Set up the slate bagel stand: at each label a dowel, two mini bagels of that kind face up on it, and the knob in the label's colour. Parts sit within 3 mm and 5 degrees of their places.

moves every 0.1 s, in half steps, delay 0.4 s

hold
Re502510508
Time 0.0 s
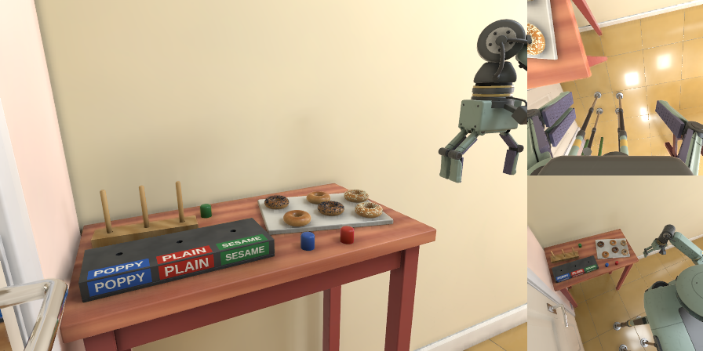C515 R603547408500600500598500519120e673515358

Re504524521
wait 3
B501502501
B503507505
B507515511
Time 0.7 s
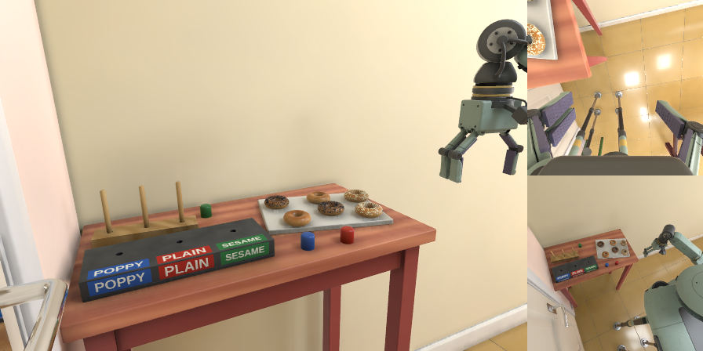C515 R603547408500600500598500519120e674518360

B510523517
B513530522
B515534525
B516537526
B517538527
B516537527
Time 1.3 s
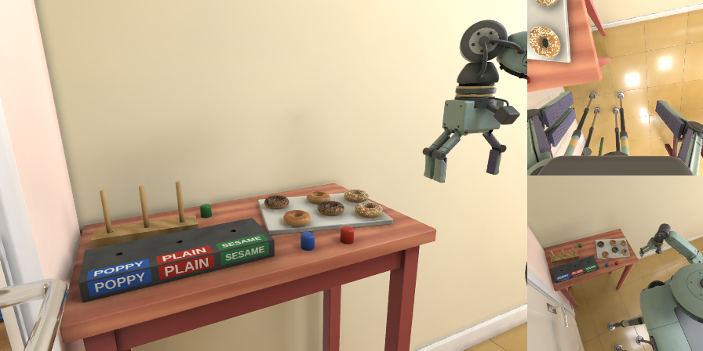C515 R593547409500600500598500522120e665518364

B515533525
B513529522
B510522516
B507515511
B503507505
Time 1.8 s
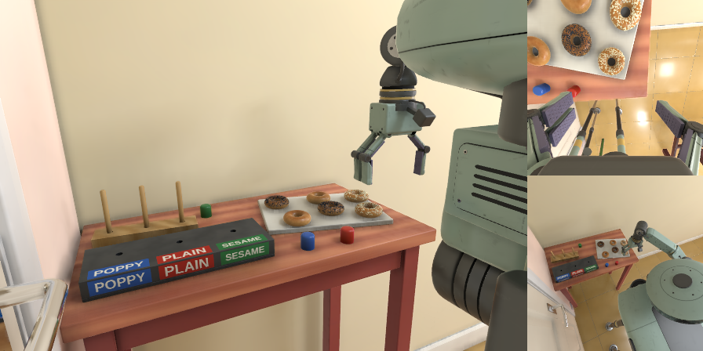C515 R558547411500600500595500531120e634518373

hold
hold
hold
hold
R479496500500500500460
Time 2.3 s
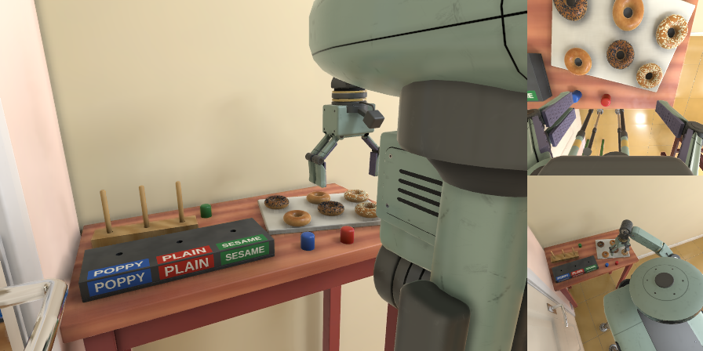C515 R539547411500600500593500537120e617518377

R456490501500500500460
R430486502500500500460
R414484503500500500460e438456541
R402480503500500500460e425454548
R393478503500500500460e413476566
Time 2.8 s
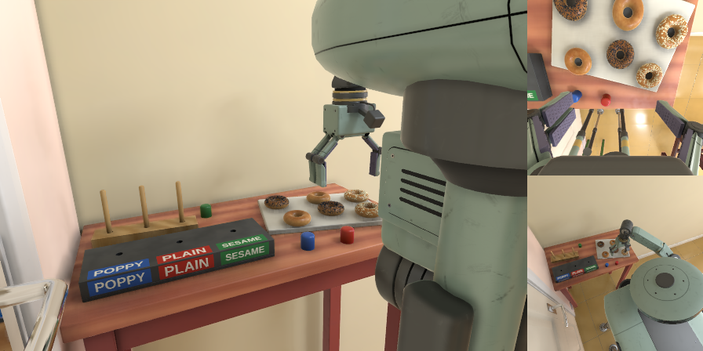C515 R538547411500600500593500536120e616518378

R391480503500498500460e407488569
R388480504502498501460e399500570
R391478503501500503460e398494556
R391480503501500503461e394496546
R390482505e388500541
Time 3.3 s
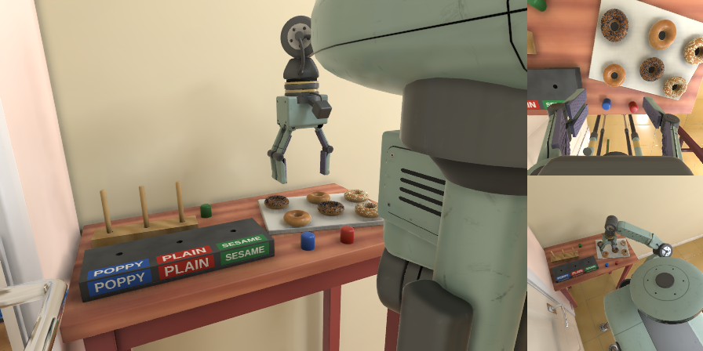C515 R515542411501600500593500536083e598508391

R390484505e390496528
R390484505
R394486505
R405494507
R420502508
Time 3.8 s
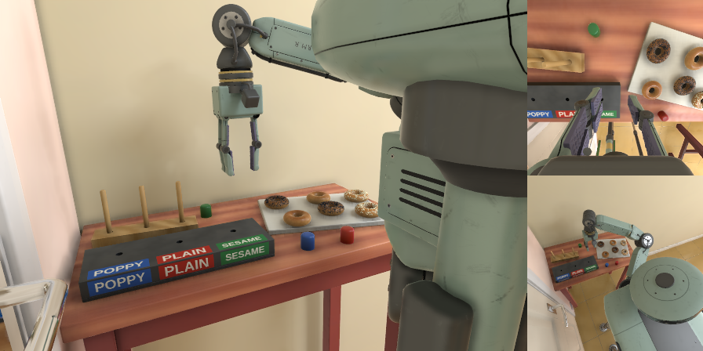C515 R484537412500600500593500537038e569507406

R453512511
R479522513
R496522511500500500500
R499514506
hold
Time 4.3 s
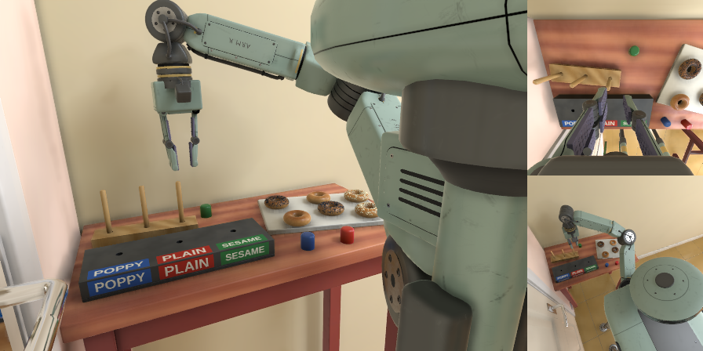C515 R457534414500600500593500537026e541505408

hold
hold
hold
R499520502
R497540501
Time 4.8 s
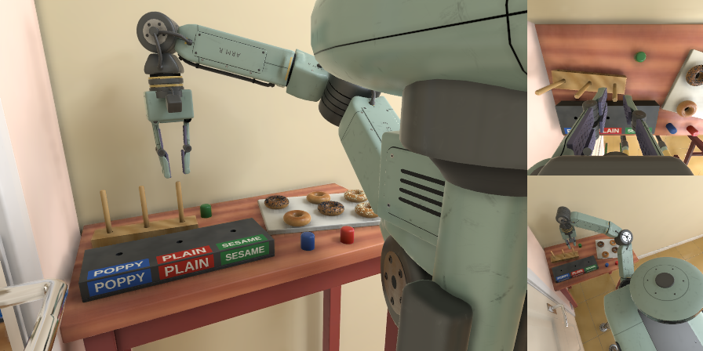C515 R454538416500600500593500537026e539507409

R497552501
R500548500500500500482
R502534501
R500518500
R500508500
hold
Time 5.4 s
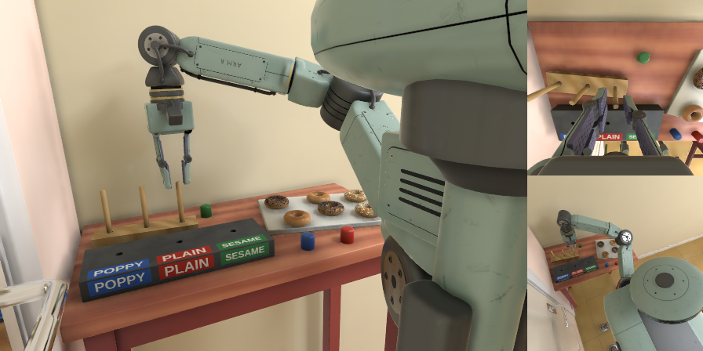C515 R454545416500600500593500537026e540510411

hold
hold
hold
hold
R500484500e499488493
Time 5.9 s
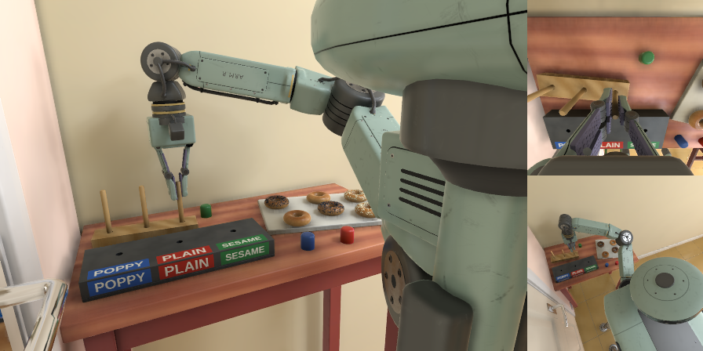C515 R454550416500600500593500537009e541512412

R500462500e498478487
R501440498
R504430497
R525436484
R550446468e535488494
R567462457e552506506
R574476454
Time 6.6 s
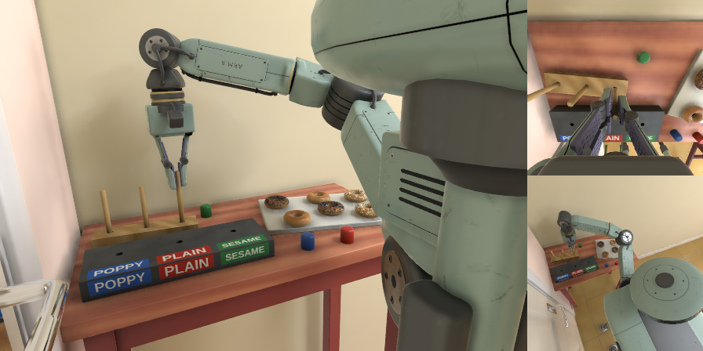C515 R454543416500600500593500537009e540508410

R576488453
R577494451
R567506462498500499500
R550520473
R527528488
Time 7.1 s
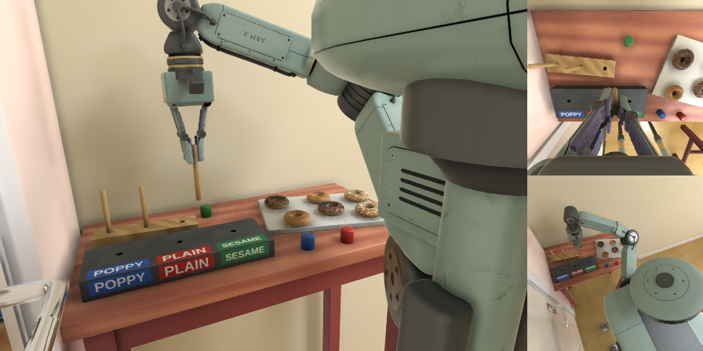C515 R467530407500600501593500537009e550505409

R506528501
R498522503
R499512502
hold
hold
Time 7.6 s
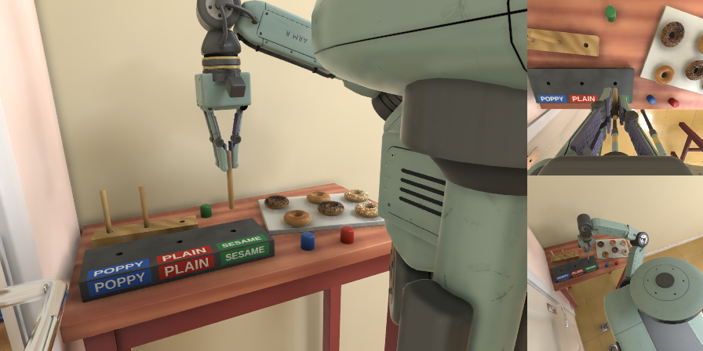C515 R483532399500600501593500537009e565508408

hold
R498518499500500500495
R498536499500500500495
R500538500500500500495
R500532500e510510503
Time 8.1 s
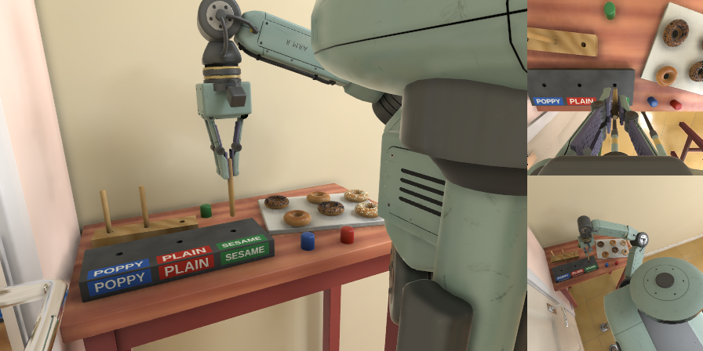C515 R482535399500600500593500537009e565509409

R500532500
R500536500
R500540500
R499544502
R499530502
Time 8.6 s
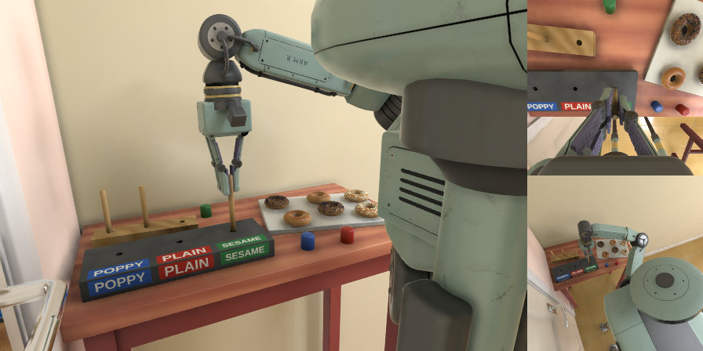C515 R482544399500600500593500537008e567512410

hold
hold
R500508500500500500518
R500502500
R500498500
R501494498
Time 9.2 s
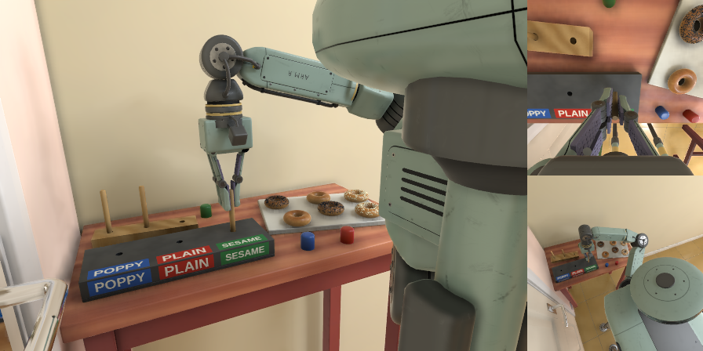C515 R482550399500600500593500537008e568516412

hold
hold
hold
hold
R499482502
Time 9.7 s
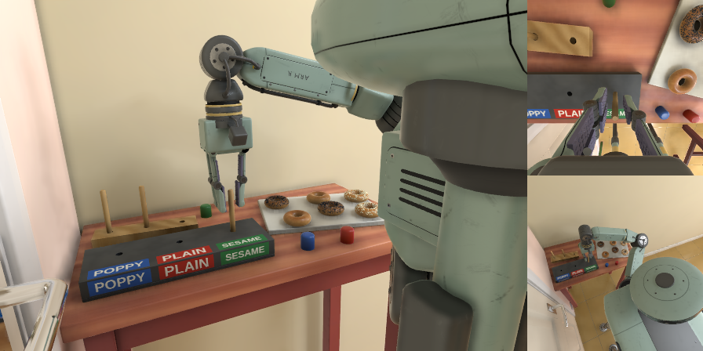C515 R482550399500600500593500537026e568516412

R493462505
R473454519
R451458535
R431464546
R418470548
R412474536
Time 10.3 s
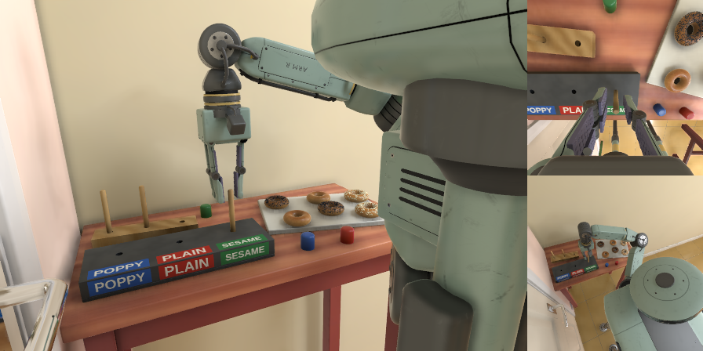C515 R481545400500600500593500537026e567514411

R404474520
R402478503
R402482491
R416496490
R432510494
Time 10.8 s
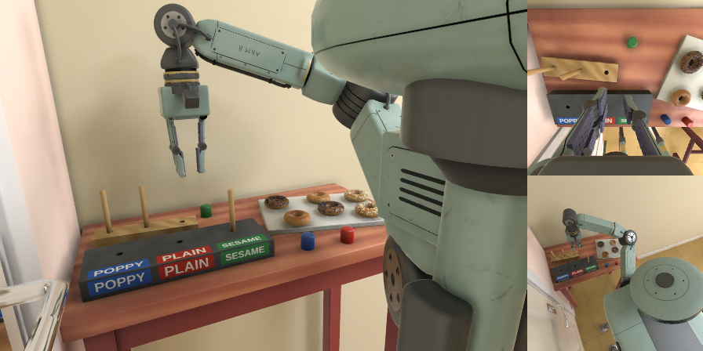C515 R460536411500600499593500537026e546509411

R460524503
R482528508
R495522509
R500512504e506500501
R499504502
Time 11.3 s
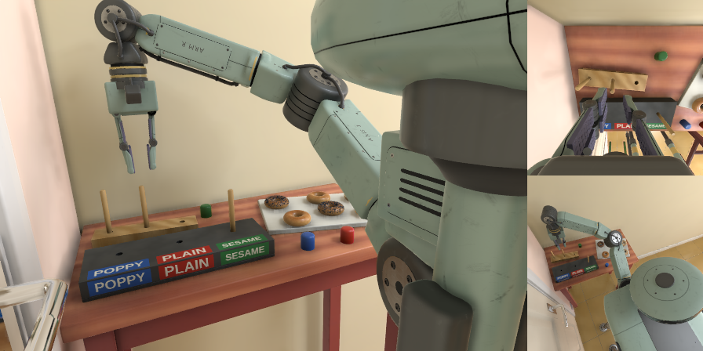C515 R438534409500600500593500537026e522508406

R500500500
hold
hold
R500520500
R500540500
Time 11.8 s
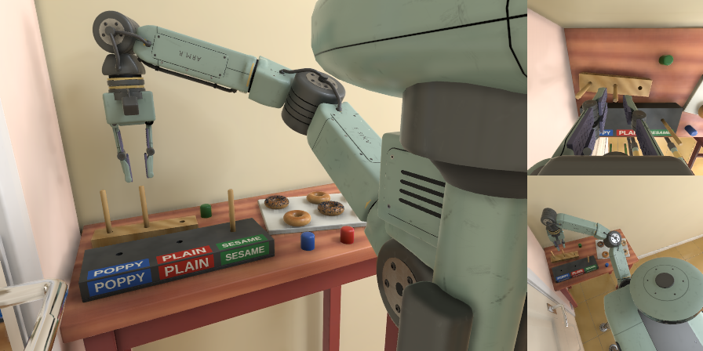C515 R437538411500600500593500537026e522509406

R500550500
R500548500500500500482
R500534500
R500518500
R500508500
hold
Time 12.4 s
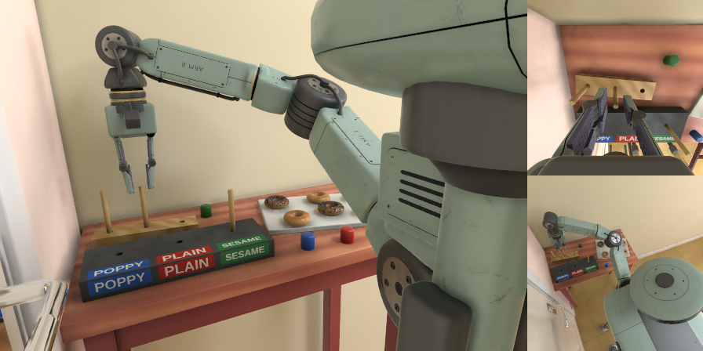C515 R437545411500600500593500537026e523512409

hold
R500482500
R500458500
R500430496
R499420486
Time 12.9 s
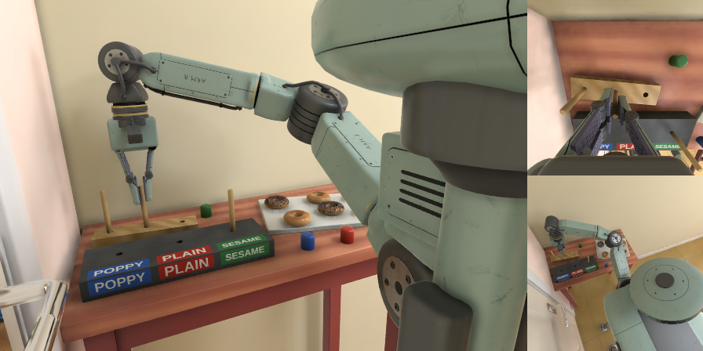C515 R437550411500600500593500537009e524514410

R499430452
R498452417
R497468398
R497482393
R497498407e480504496
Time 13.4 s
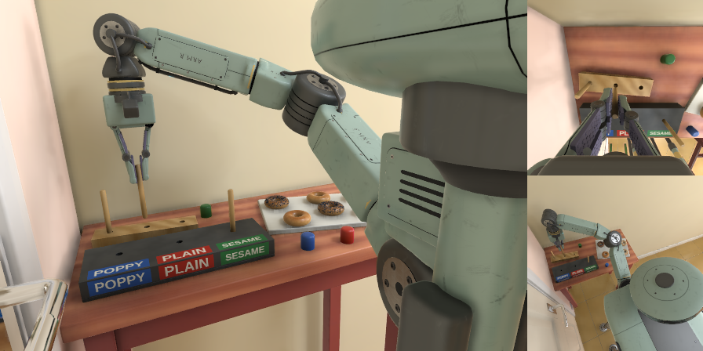C515 R437537410500600500593500537009e521509406

R497514427e480516503
R495526463
R496530491
R498524503
R500514504
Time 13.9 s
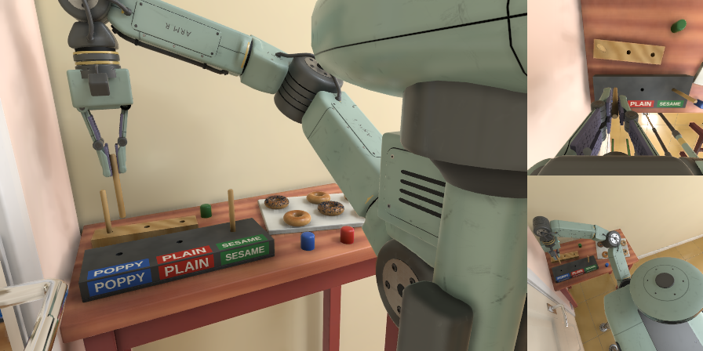C515 R437529384500600501593500537009e518504402

R499504502
R499502502
hold
hold
R500518500500500500495
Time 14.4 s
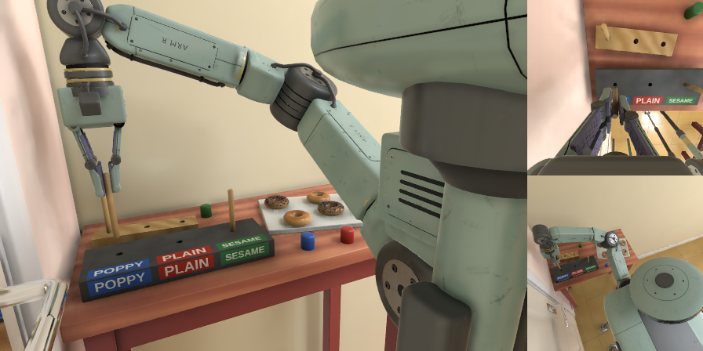C515 R436535380500600500593500537009e517507403

R498534499500498500495
R499536502500498500495
R500532500
R500534500
R500538500
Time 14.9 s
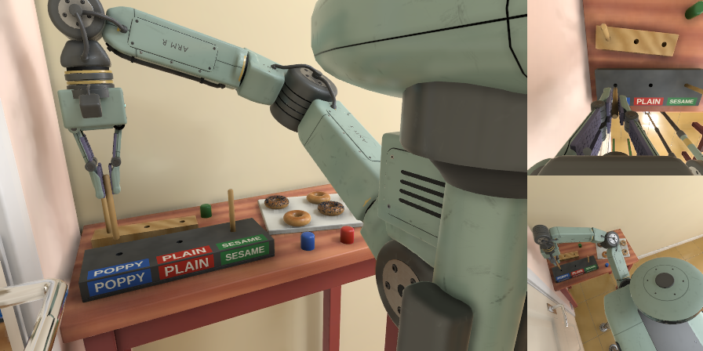C515 R436537380500600500593500537009e517508404

R500540500
R499544502
R499530502
hold
hold
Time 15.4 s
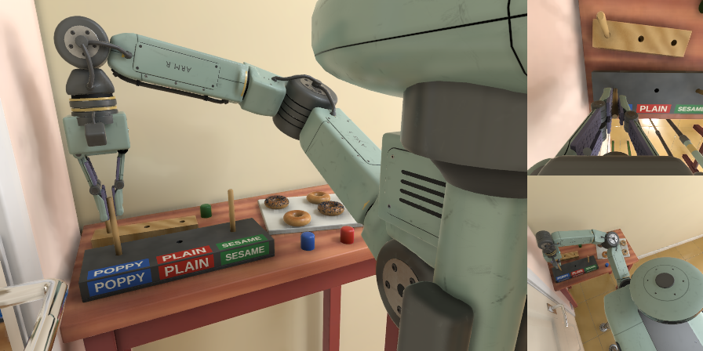C515 R436546380500600500592500538008e518512407

R499508502500502500518
R500502500
R500498500500500500500
hold
hold
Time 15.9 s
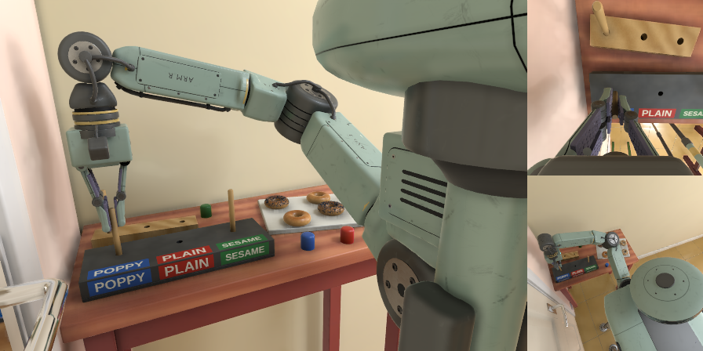C515 R436550380500600500592500538008e518514408

hold
hold
hold
R499480502
R495460509500502500500
R482446529500512500500
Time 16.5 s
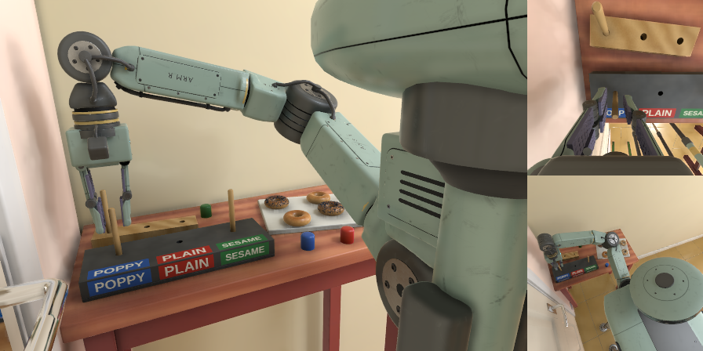C515 R436550380500600500593500538026e518514408

R465446551500522500500
R454450571500526500500
R449460579500526500500
R453476577500526500500
R463496566503524499500
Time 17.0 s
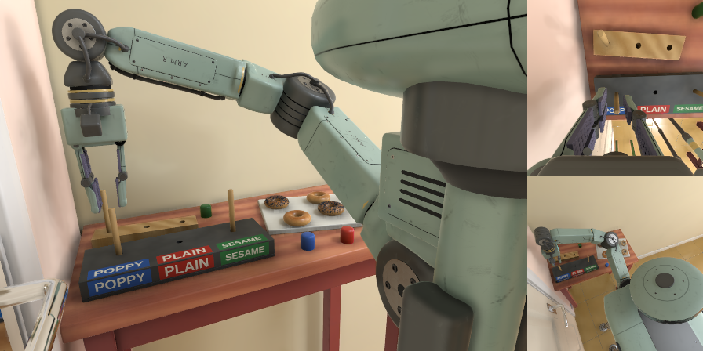C515 R433541385500600500595500532026e517511405

R478514547504516500500
R491526525
R497524510
R500514504
hold
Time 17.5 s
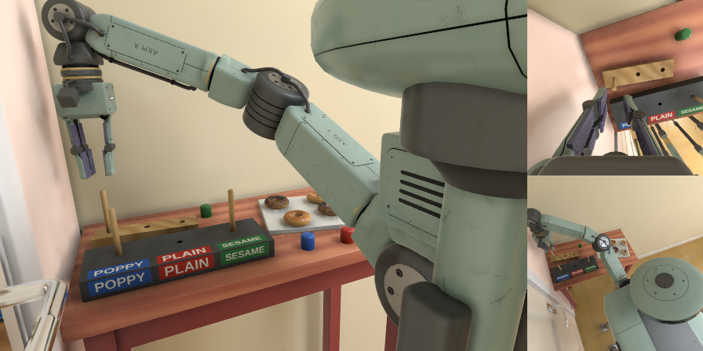C515 R422534404501600499600499509026e504509398

hold
hold
R500520500
R501540498
R502550501498500499500
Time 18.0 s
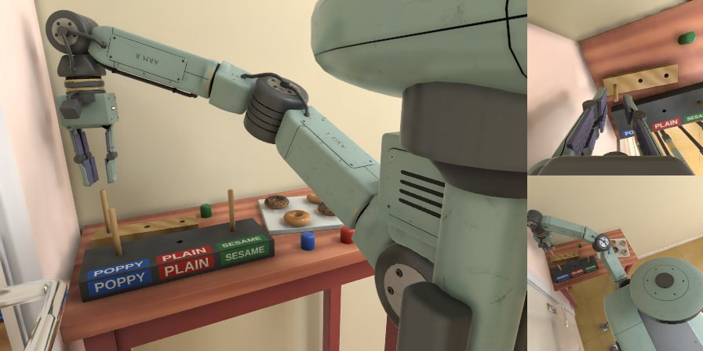C515 R421538406500600500600500508026e504511399

R500546500497500501482
R500532500
R500520500
hold
R500502500
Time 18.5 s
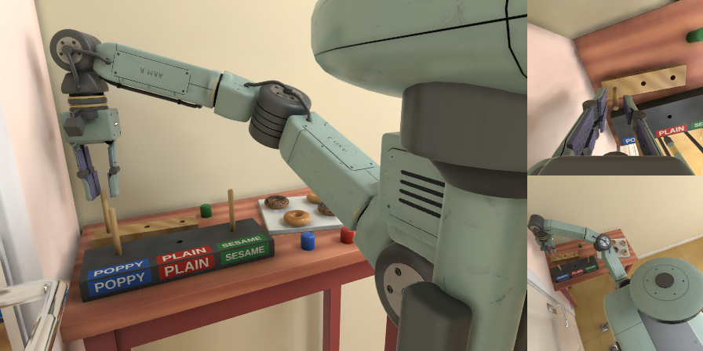C515 R421546406500600500600500508026e506514402

hold
hold
R500480500
R501458498
R504434497
R510422494
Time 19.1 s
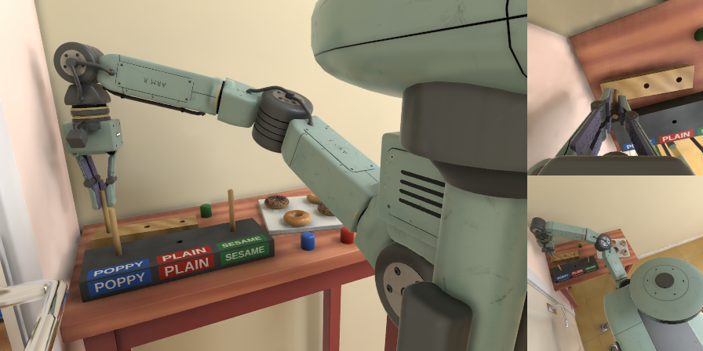C515 R421550406500600499600500508009e507516404

R540432481500492500500
R571454466501484498500
R592470462501480498500e589472524
R597480458500480500500e593480526
R598490456500480500500e588492526
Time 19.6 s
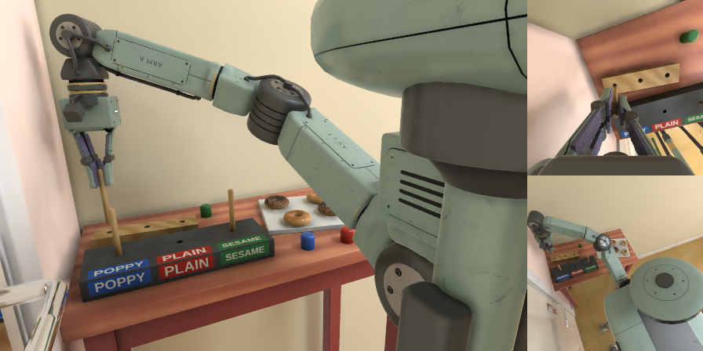C515 R422537405500600499600500508009e506511400

R595496457498480499500e581500522
R584506464497480498500e570506518
R568516472497480496500e557514518
R539526487499488497500
R511530501498496499500
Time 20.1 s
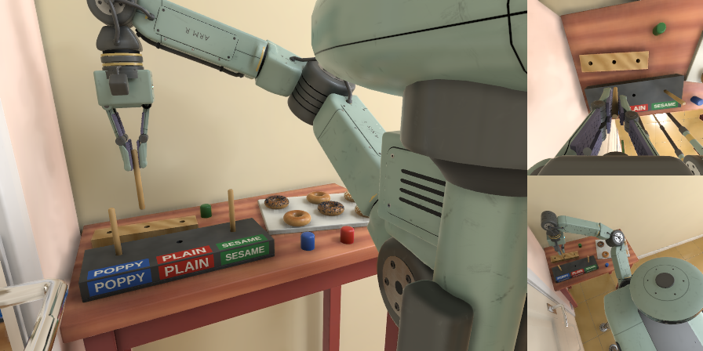C515 R445529395499600501597501525009e527505406

R500526504
R499514502
R500506500
hold
hold
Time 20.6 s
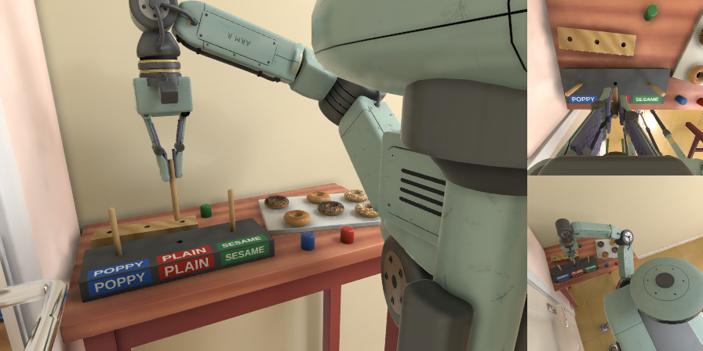C515 R459533389499600500593500538009e540508410

hold
R500518500498500499495
R500536500498500499495
R500538500497500501495
R501530498
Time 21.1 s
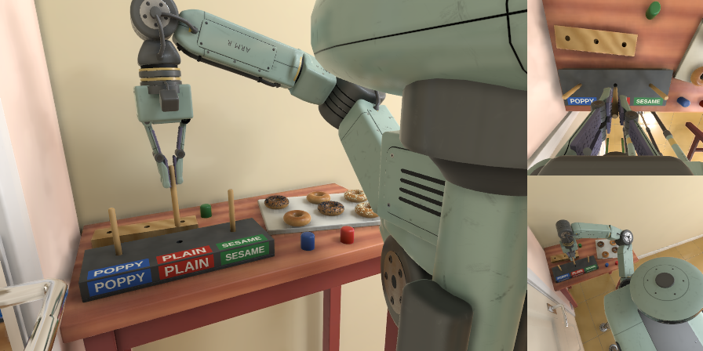C515 R459536389500600500593500538009e540509410

R500532500
R499538502
R499540502
R499542502
R499530502
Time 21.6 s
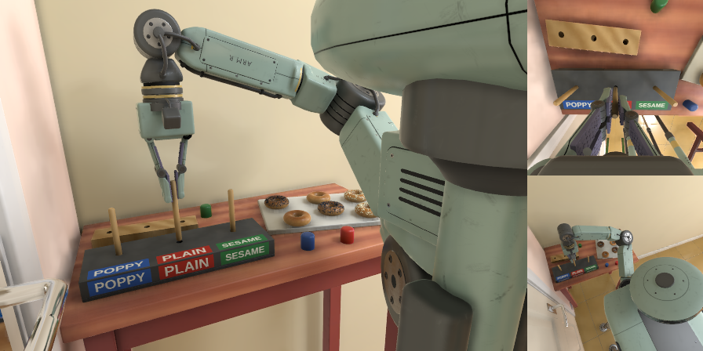C515 R459543389500600498593501538009e541513413

hold
hold
R500506500501500498518
R500502500
R500500500
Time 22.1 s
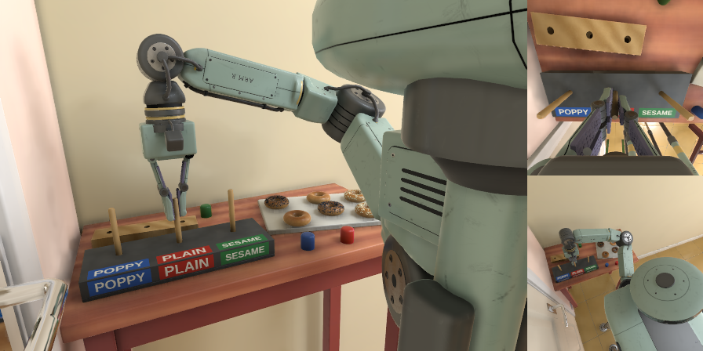C515 R459550389500600498593501538008e542517414

hold
hold
hold
R500498500
hold
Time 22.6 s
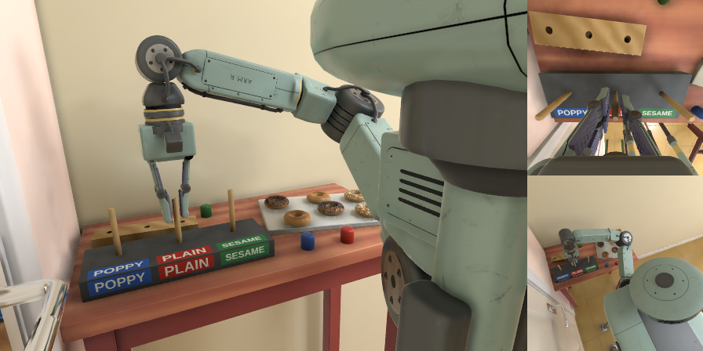C515 R459551389500600498593500538021e542516414

hold
hold
R500480500500500500540
R502456501502500501540
R507432504502500501540
R518418508500500500536
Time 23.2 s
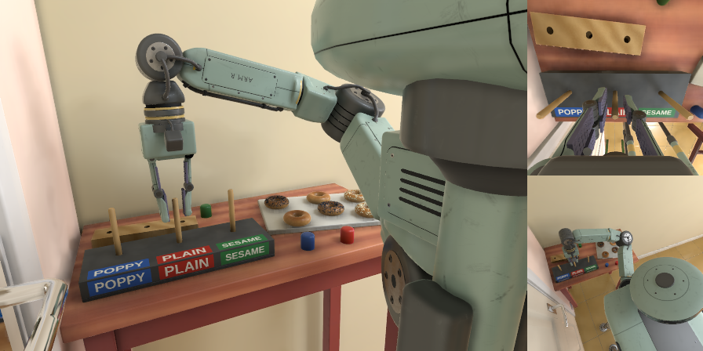C515 R459550389500600498593500538026e542516414

R544420520
R570438530
R589474538e580504501
R597510540
R596534542e598536504
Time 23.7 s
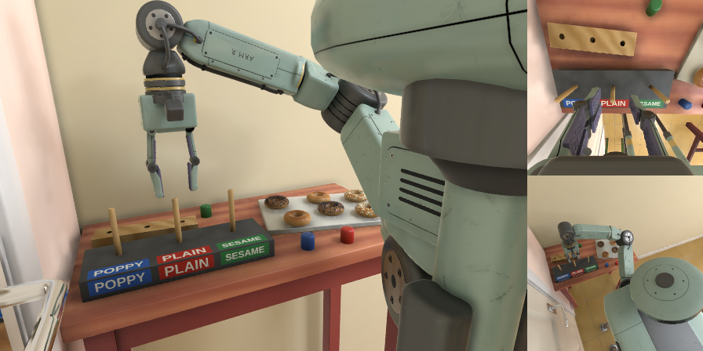C515 R461537390500600499593501538050e542511411

R594546541e607526488
R592552540501500498500e616514473
R592556540e612516466
R588558540e602516461
R583558539e591522459
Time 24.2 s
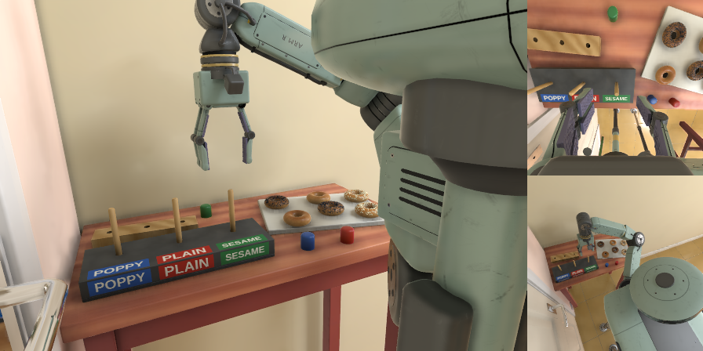C515 R484532400499600499593501538069e563514412

R572556535e575524464
R554552530e559510464
R529542523e533502477
R507534516
R497522510
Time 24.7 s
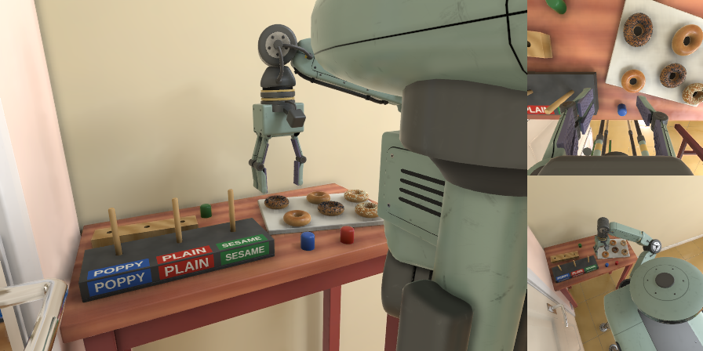C515 R508547411500600499593500538069e592519402

R497512505
R499504502
hold
hold
R500524500
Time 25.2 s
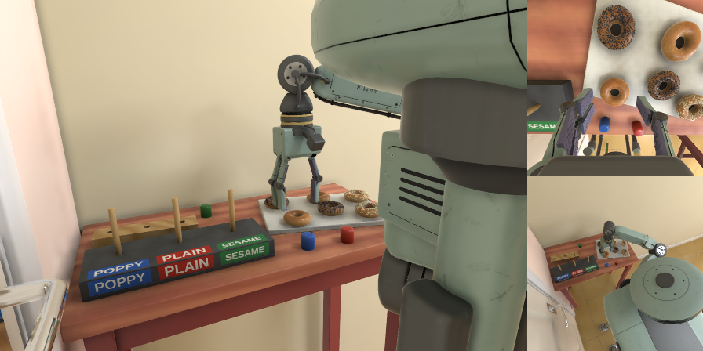C515 R515558417500600499593500538069e600522398

R498546499502500501483
R498544499
R500530500
R500514500
hold
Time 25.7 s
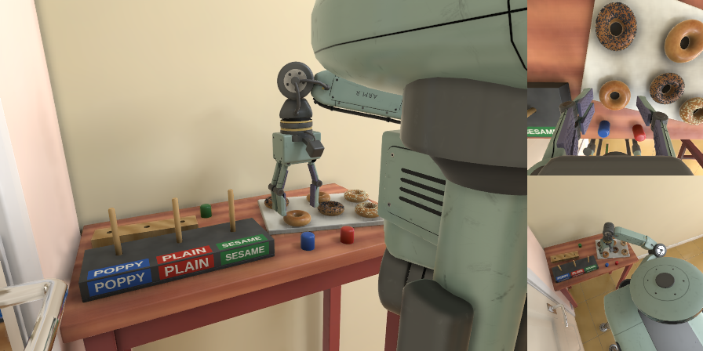C515 R515561417500600500593500538069e600523399

R500502500
hold
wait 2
R500482500
R498460499
R493436496
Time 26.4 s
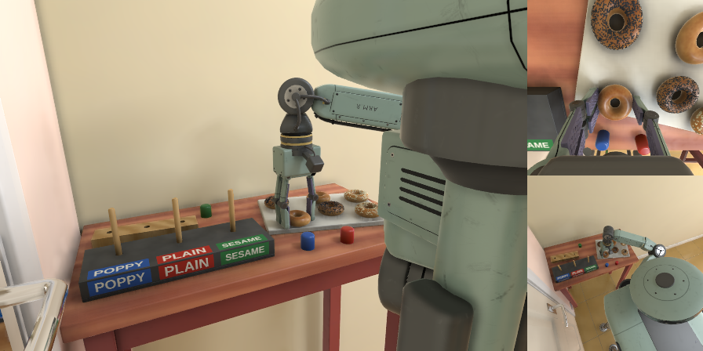C515 R515567417500600500593500538052e602527399

R486420492e475452495
R469412485
R450416475
R434432466
R422446459
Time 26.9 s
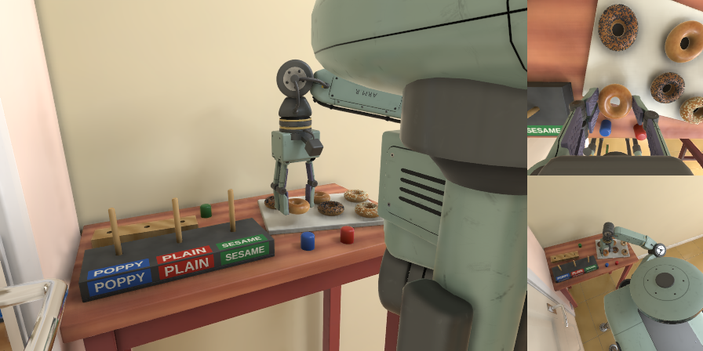C515 R514557416500600500593500538052e600523399

R413460454e418464521
R412476453e412482527
R407484453e404496533
R409490454e401500530
R405494452e401492518
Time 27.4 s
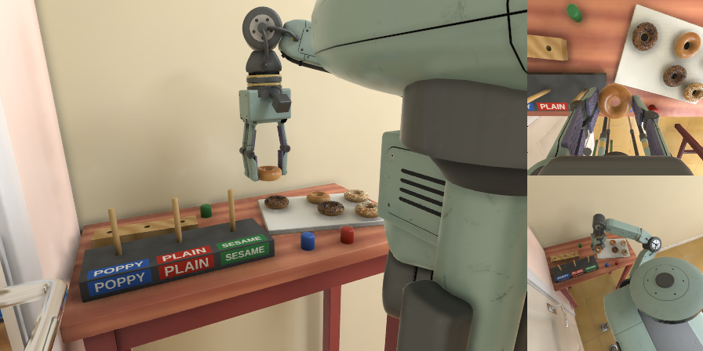C515 R498538408500600500593500538052e585508401

R408498451e397502516
R419500457e409506511
R434508466
R456512476
R477514487
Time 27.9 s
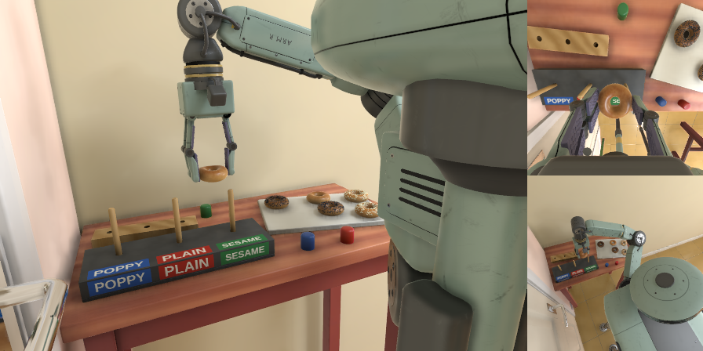C515 R473534395500600500593500538052e559505407

hold
R499502502500500500500
hold
R500500500
R500504500
